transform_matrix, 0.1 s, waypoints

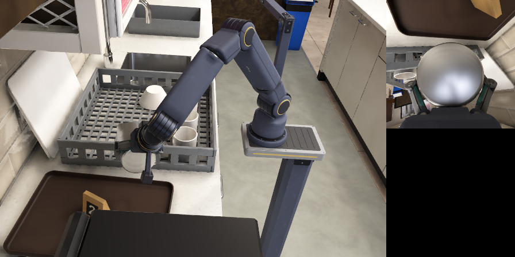R 513 220 177, 37 -51 -78, 92 30 25, 88. Camera 372 943 806, -1 -80 -60, -100 -2 5
matrix: -0.107 0.922 0.372 0.513 0.807 0.299 -0.508 0.220 -0.580 0.246 -0.777 0.177; gripper: 0.088

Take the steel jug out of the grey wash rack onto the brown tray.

matrix: -0.190 0.911 0.366 0.507 0.783 0.366 -0.502 0.237 -0.592 0.191 -0.783 0.166; gripper: 0.078
